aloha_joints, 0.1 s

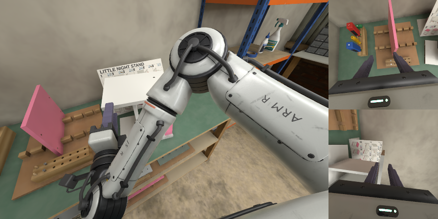R joints 105 -17 -122 112 25 -114 45, 476 76 301, 100 2 -3, 3 -1 100, 36. L joints 76 84 -53 114 77 -91 43, 472 455 328, 48 14 -86, 27 -96 0, 75. Torso joints 391. Base. Head -15 43. Camera 150 -21 585, 70 -19 -69, -26 -97 0
[1.333, 1.461, -0.921, 1.993, 1.340, -1.584, 0.752, 0.59, 1.828, -0.303, -2.137, 1.947, 0.432, -1.987, 0.793, 0.28, 0.391, 0.000, 0.000, 0.000, -0.260, 0.758]

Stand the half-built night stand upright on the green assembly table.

[1.333, 1.460, -0.921, 1.992, 1.340, -1.584, 0.752, 0.59, 1.828, -0.302, -2.162, 1.924, 0.408, -1.961, 0.793, 0.36, 0.391, 0.000, 0.000, 0.000, -0.260, 0.758]
